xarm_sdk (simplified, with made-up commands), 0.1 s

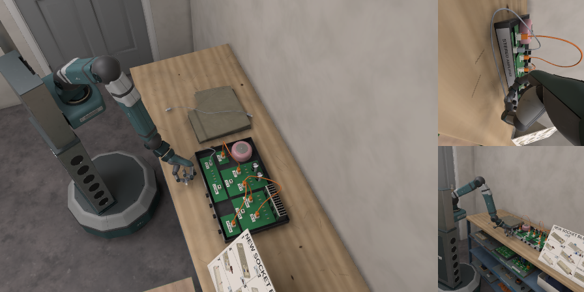R 192 -584 38, -37 -60 -71, 85 -53 0, 1, tips 17 33 107, 23 54 108, 7 44 64. Base. Camera -189 -1208 1410, 37 41 -83, 74 -67 0
arm.set_servo_cartesian([192.2, -584.1, 37.6, 179.8, 44.8, 57.6])
arm.set_gripper_position(11)
arm.move_thumb(17.2, 32.6, 106.8)
arm.move_index(22.6, 54.2, 108.1)
arm.move_middle(6.8, 43.6, 63.8)
base.move(0.0, 0.0, 0.0)

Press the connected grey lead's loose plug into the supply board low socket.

arm.set_servo_cartesian([183.8, -601.3, 19.9, 179.9, 44.8, 56.6])
arm.set_gripper_position(0)
arm.move_thumb(17.7, 35.7, 102.5)
arm.move_index(20.7, 44.2, 101.4)
arm.move_middle(6.8, 44.6, 63.2)
